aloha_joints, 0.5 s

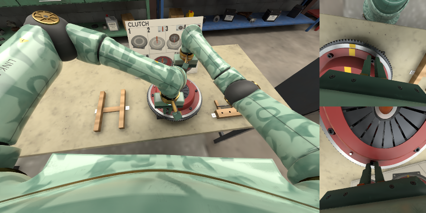R joints 65 7 -45 60 88 -129 -102, 586 -114 83, 1 0 -100, -5 100 0, 11. L joints 99 5 -111 106 110 -83 128, 353 -28 83, 1 0 -100, -5 100 0, 12. Torso joints 350. Base. Camera 127 1 529, 49 1 -87, 2 -100 0
[1.724, 0.086, -1.933, 1.845, 1.918, -1.443, 2.232, 0.11, 1.134, 0.119, -0.780, 1.050, 1.531, -2.254, -1.786, 0.10, 0.350, 0.000, 0.000, 0.000]

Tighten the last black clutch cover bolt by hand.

[1.638, 0.136, -1.848, 1.853, 1.905, -1.566, 1.303, 0.25, 1.108, 0.127, -0.742, 1.087, 1.532, -2.297, -0.810, 0.21, 0.350, 0.000, 0.000, 0.000]
